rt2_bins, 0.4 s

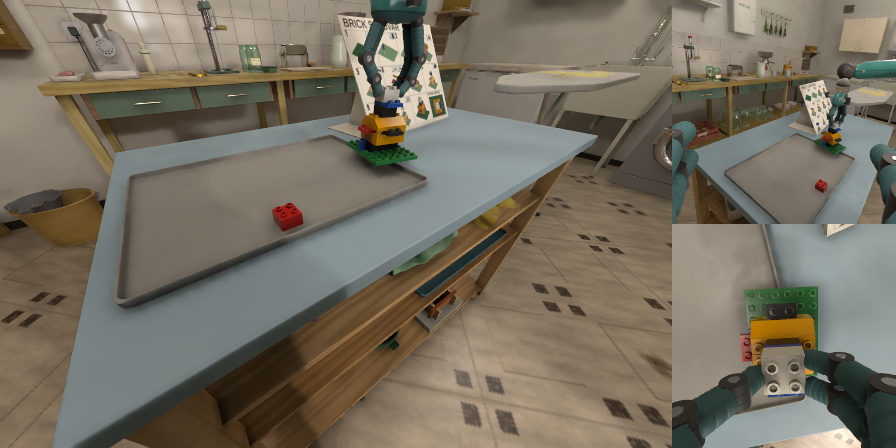R 424 -467 927, 0 1 -100, -39 -92 -1, 26, tips 0 -22 145, 12 21 146, -12 21 146. L 378 175 1135, 46 -89 -7, -89 -46 4, 126, tips 0 75 145, 12 -74 147, -12 -74 147. Base. Head -46 38. Camera 163 -62 980, 55 -57 -61, -72 -70 0

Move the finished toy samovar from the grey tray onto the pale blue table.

0 111 72 127 128 128 128 232 128 128 128 128 128 128 128 128 128 128 128 128 128 128 128 0 128 128 128 128 128 128 128 128 128 128 128 128 128 128
